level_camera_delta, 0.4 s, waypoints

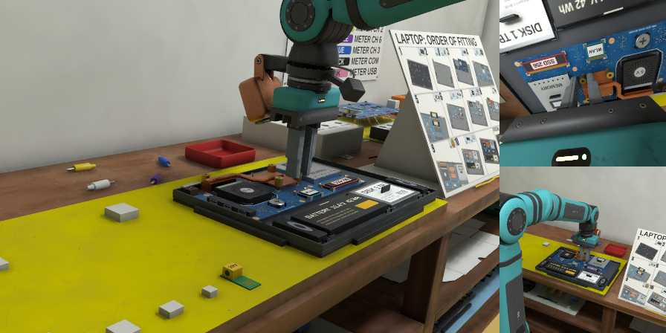R 96 230 854, 0 100 0, -63 0 -78, 18. Camera 1086, 3 27 96, 100 -10 0

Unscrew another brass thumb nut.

R499500500500616500500
